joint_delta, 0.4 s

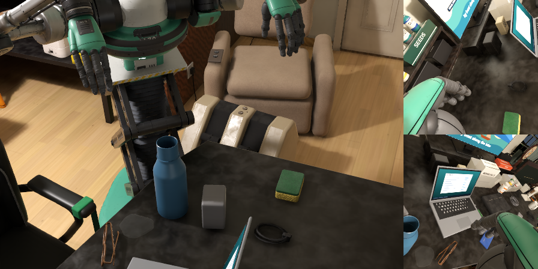R joints 113 57 -66 106 -101 96 -133, 514 -215 414, 0 3 -100, 100 -1 0, 96, tips 15 -12 123, 21 106 124, 4 106 125, -13 107 122, -28 104 102. L joints 113 50 -66 96 76 -97 41, 549 217 428, 0 0 -100, -100 1 0, 96, tips 15 9 124, 21 -104 125, 4 -105 126, -12 -103 122, -28 -101 103. Torso joints 214. Camera 1552 -342 979, -76 27 -59, 36 93 -3

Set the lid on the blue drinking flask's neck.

R388608517585507326597500 L423490480639463548607499t500499500i500501501m500502500r500500500l500502501
